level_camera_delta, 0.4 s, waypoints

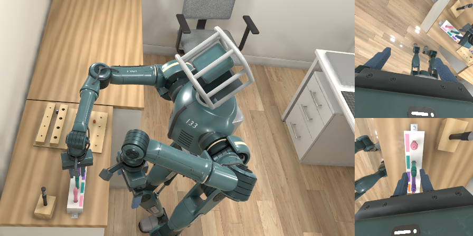R -150 1289 845, 0 100 0, -95 0 -31, 30. L 38 978 612, 0 100 0, -42 0 91, 110. Base. Camera 1428, 14 72 68, 98 -19 0

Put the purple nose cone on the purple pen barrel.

R484456539500453500500 L500500500 B500500500
